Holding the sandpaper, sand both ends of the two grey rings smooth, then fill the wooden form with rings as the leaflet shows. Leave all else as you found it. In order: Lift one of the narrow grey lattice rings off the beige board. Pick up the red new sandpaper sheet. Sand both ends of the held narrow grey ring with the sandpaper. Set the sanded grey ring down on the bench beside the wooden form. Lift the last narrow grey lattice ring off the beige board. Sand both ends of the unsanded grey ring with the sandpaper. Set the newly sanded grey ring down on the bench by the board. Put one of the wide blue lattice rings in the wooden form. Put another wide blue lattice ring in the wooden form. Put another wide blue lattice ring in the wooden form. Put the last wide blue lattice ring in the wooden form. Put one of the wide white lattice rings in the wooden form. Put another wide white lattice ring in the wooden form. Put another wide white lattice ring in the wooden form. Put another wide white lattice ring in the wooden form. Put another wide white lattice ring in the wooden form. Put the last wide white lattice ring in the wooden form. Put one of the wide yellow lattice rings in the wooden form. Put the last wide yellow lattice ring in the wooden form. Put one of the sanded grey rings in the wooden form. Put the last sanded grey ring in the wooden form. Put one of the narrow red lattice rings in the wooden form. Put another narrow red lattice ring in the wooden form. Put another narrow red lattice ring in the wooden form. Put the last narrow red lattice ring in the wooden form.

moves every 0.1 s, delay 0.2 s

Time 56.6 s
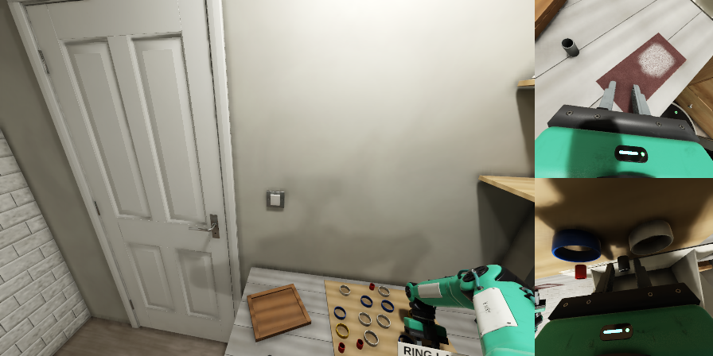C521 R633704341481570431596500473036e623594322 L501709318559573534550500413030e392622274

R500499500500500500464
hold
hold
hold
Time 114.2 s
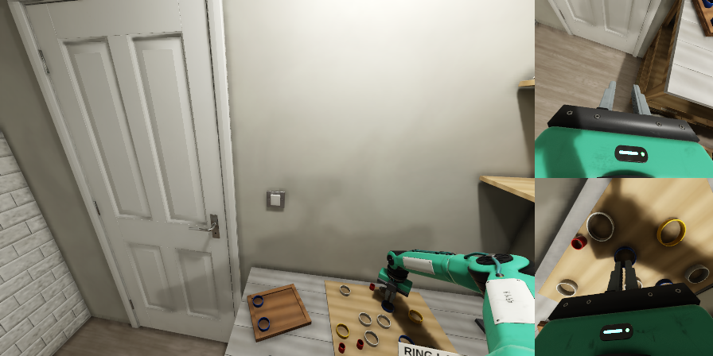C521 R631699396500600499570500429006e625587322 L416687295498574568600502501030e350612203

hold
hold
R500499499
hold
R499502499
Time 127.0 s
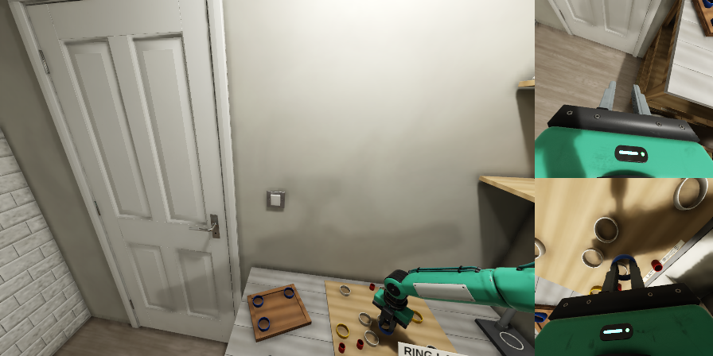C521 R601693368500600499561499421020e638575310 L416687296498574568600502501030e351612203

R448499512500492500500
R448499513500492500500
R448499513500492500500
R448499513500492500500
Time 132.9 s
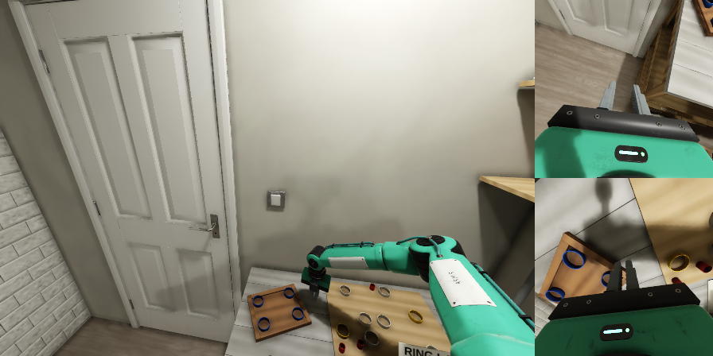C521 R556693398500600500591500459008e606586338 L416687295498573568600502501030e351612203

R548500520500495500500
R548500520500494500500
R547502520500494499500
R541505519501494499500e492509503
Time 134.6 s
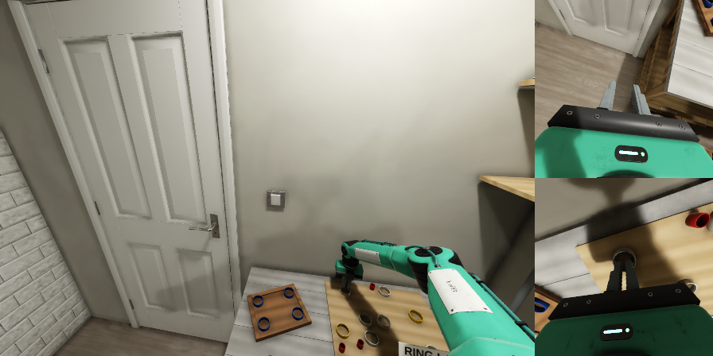C521 R592699415500600499596500473008e604594337 L416687295498573568600502501030e351612203

R500505499
R500511499
R500514498
R500513498
R500508499
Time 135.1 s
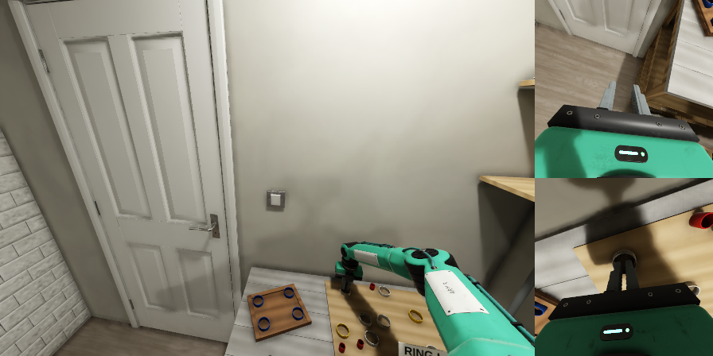C521 R592703415500600499596500473008e602597338 L416687295498573568600502501030e351612203

R500503499501500500517
hold
R500500498
hold
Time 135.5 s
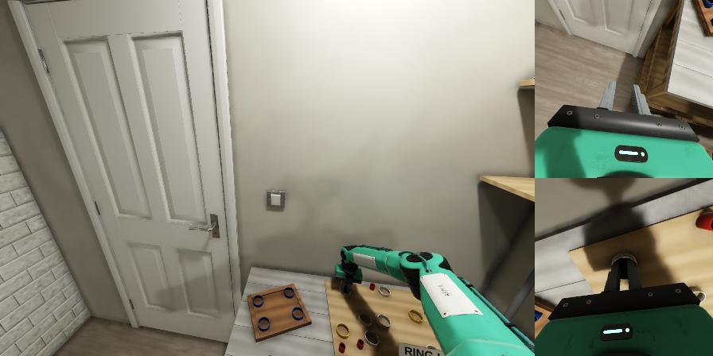C521 R592706415500600500596500473020e601599338 L416687295498573568600502501030e351612203

hold
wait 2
R500491499
R499481499
R494468498500499500500
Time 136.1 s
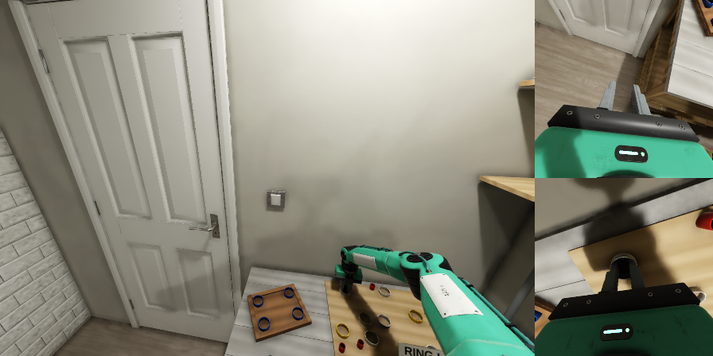C521 R592704415500600500596500473020e602598338 L416687295498574568600502501030e351612203

R485462495500498500500e515473499
R470470491500496500500
R456485487500493500500
R448496485499492500500
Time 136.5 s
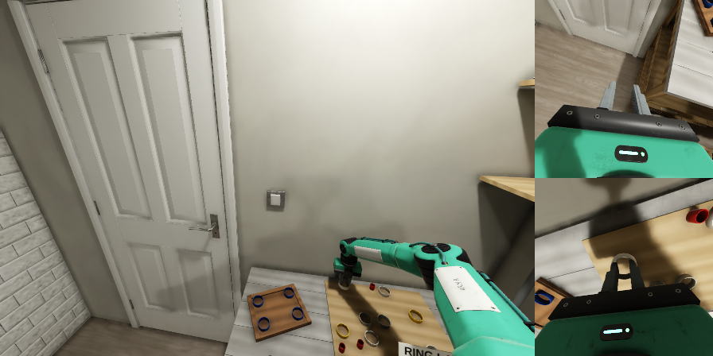C521 R585693413500600500597500476020e608589337 L416687295498573568600502501030e350612203

R446499485499492500500
R446499485500492500500e484498510
R447498484500492501500e483498510
R447498484500492501500e481500510
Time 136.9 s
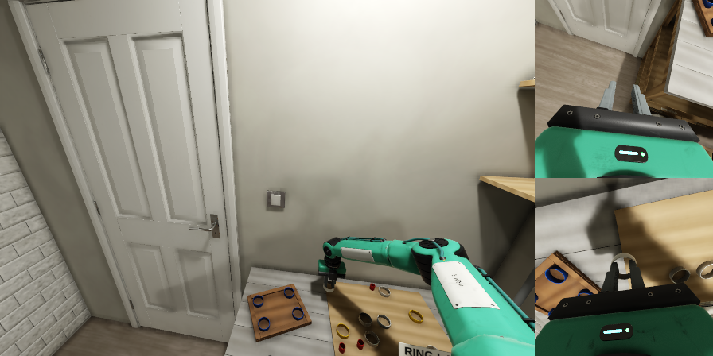C521 R561692407501600500599499489020e604588339 L416687295498573568600502501030e351612203

R447499484500492500500e478503511
R446499485500492500500e475504512
R447499485500492500500e474503511
R447498485500492500500
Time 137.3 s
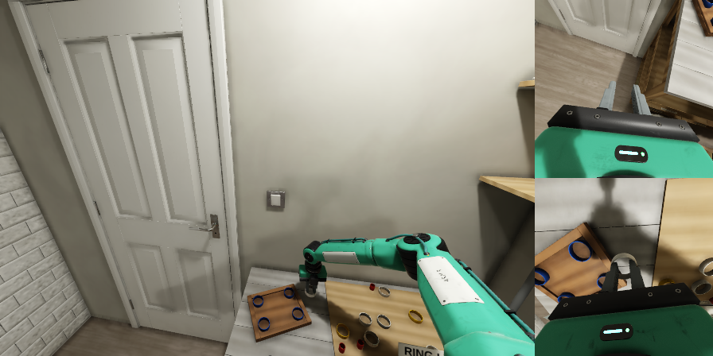C521 R539692401500600500600500501020e596588344 L416687295498573568600502501030e351612203

R447498485500492500500
R447499485500492500500
R448499484500492501500e465504510
R448499484500492501500
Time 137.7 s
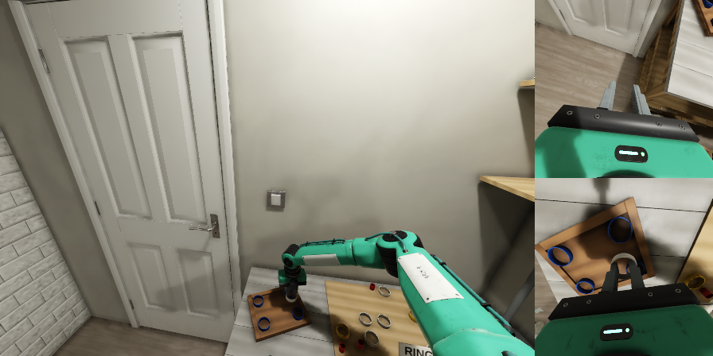C521 R516692395501600500599499513020e584590348 L416687295498573568600502501030e351612203

R448499485500492500500
R455506486500493500500
R463512489500494500500
R478517493
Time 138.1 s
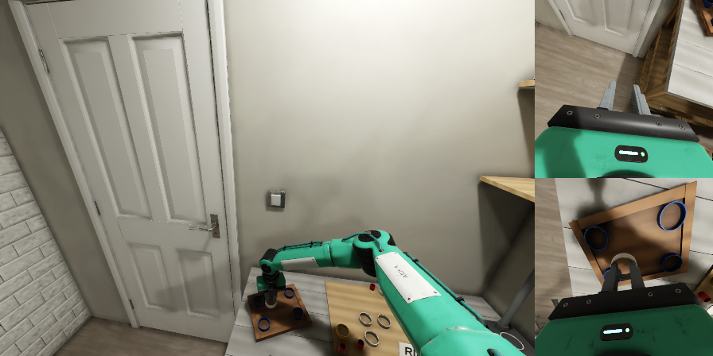C521 R498693389500600500598500522020e570592351 L416687295498573568600501501030e351612203

R490516497
R499510499
R501502499
hold
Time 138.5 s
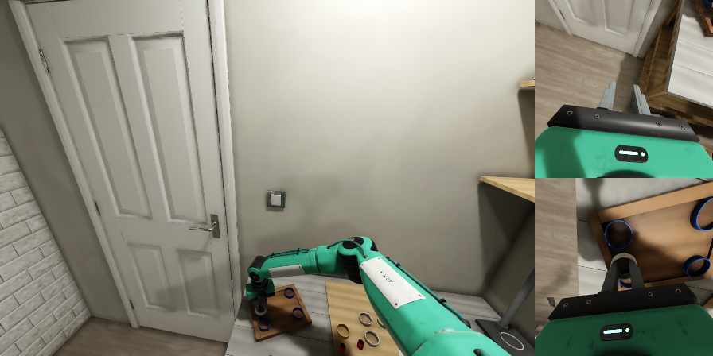C521 R492699388501600499597500525020e563597350 L416687295498573568600501501030e351612203

hold
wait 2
R501500500
Re497499500
hold
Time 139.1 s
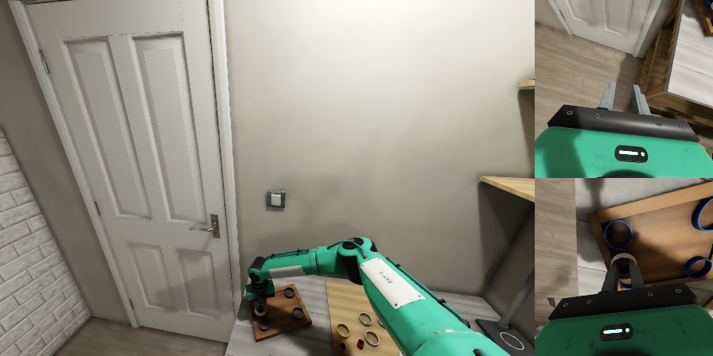C521 R492699388500600500597500525020e563597350 L416687295498573568600501501030e351612203

hold
R501499499
R501500500
R502501501501500500500
R502502501502500500500
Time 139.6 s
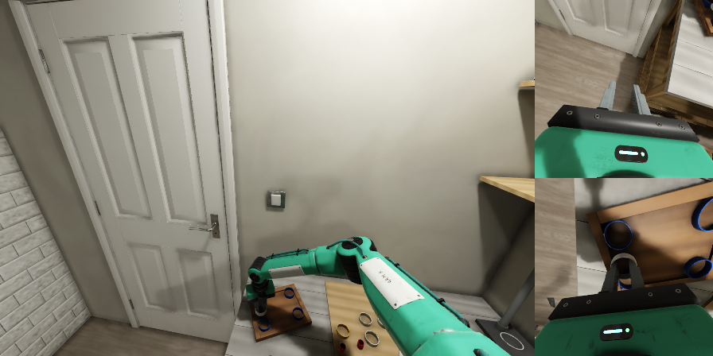C521 R492700388500600500597500525020e563597350 L416687295498573568600501501030e351612203

R502502500
R501503499
R501504499
R501504499
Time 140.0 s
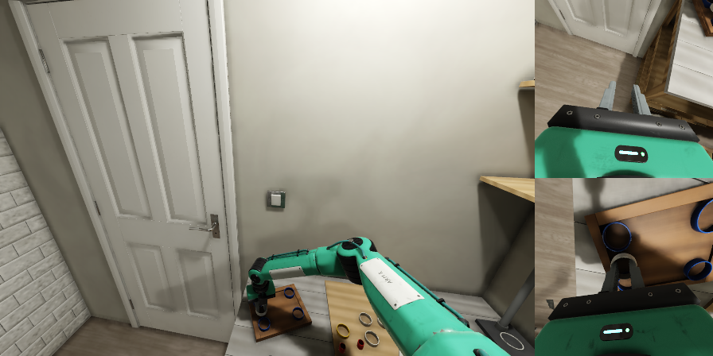C521 R493701388501600501597499525020e563597350 L416687295498573568600501501030e351612203

R501504499
R500504499
R500504499
R500504499
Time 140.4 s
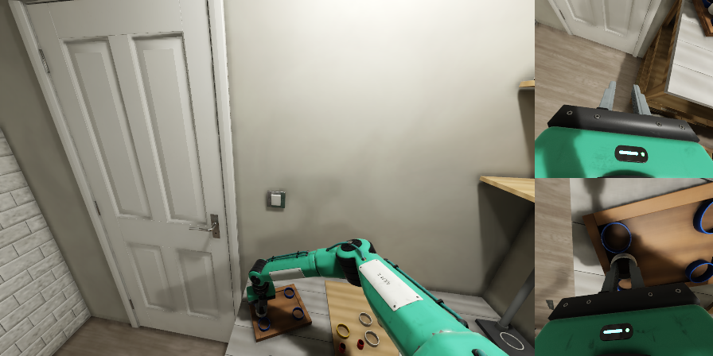C521 R493703388501600501597499525020e562599350 L416687295498573568600501501030e351612203

R500504499
hold
hold
R501500499500500500496
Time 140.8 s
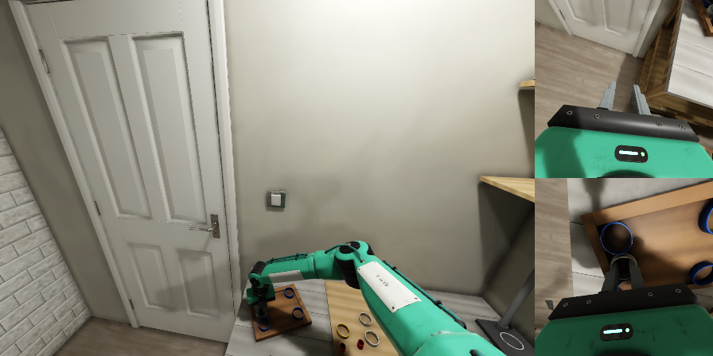C521 R492705388501600501597499525020e561600350 L416687295498573568600501501030e351612203

hold
hold
hold
hold
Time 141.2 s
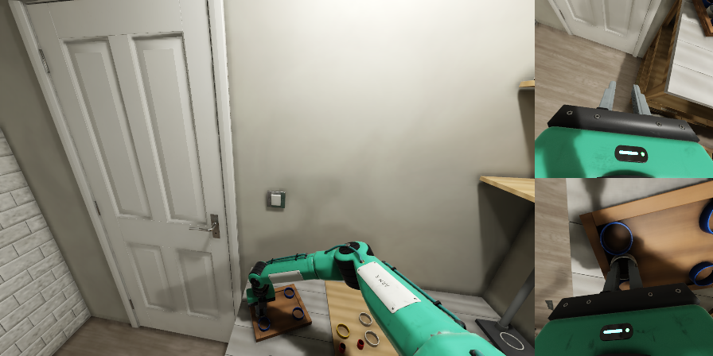C521 R492705388501600501597499525016e561600349 L416687295498573568600501501030e351612203

hold
R501490500501500500492
R502480500
R509469500500501500500e514480505
R519465498499503500500e523477504
R535474498500507500500e535481500
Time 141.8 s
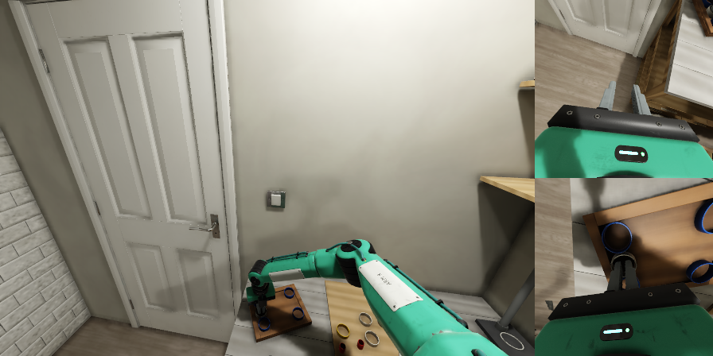C521 R494698388501600502597499525007e565595351 L416687295498573568600501501030e351612203

R549490496500511500500e541489495
R556499495499512500500
R557500496499512500500
R557501496500512500500
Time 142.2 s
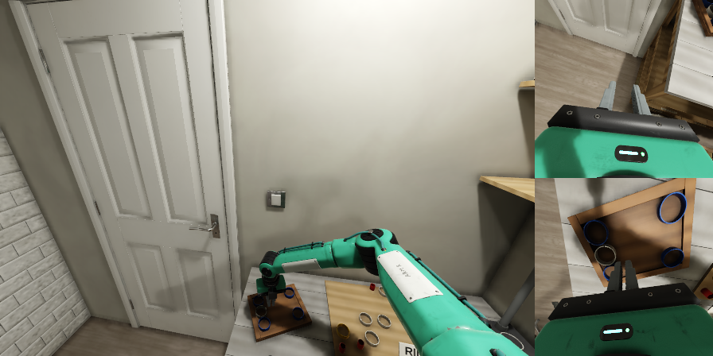C521 R509691387501600502599499513007e582589349 L416687295498573568600501501030e351612203

R556500496500511500500
R556500495499511500500e539492483
R556500496499512500500e535492483
R556500496500512500500e534492482
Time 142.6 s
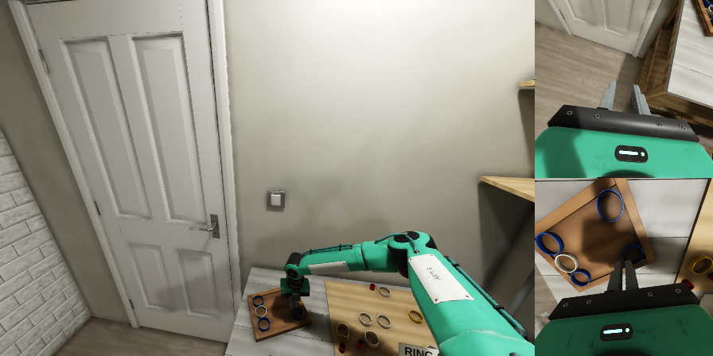C521 R535692386501600501600499495007e600587342 L416687295498573568600501501030e351612203

R556500496500511500500e533493480
R555500496500511500500e530494480
R556500496500512500500e528492480
R556500495500512500500
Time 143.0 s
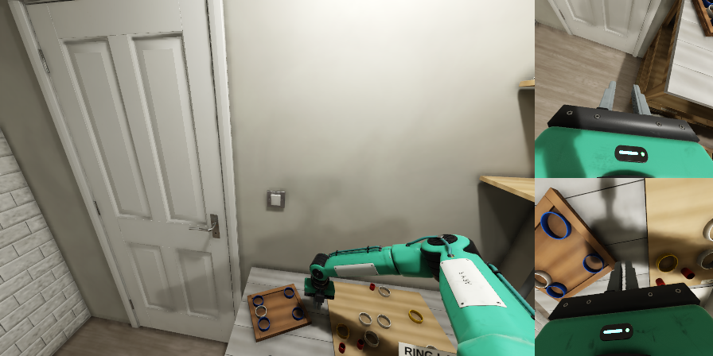C521 R555692385500600500598500480007e615583333 L416687295498573568600502501030e351612203

R556499495500512500500
R556499496500511500500
R555501496500511500500
R551504496500511500500
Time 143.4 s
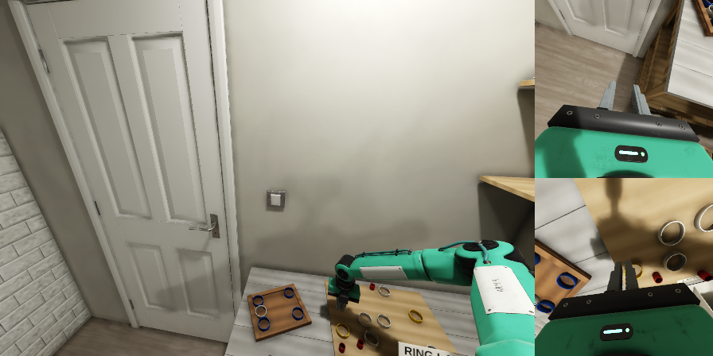C521 R582692383500600500592500462007e626580324 L416687295498573568600502501030e351612203

R544508496500510500500
R528513498500506500500
R513515498
R502510499
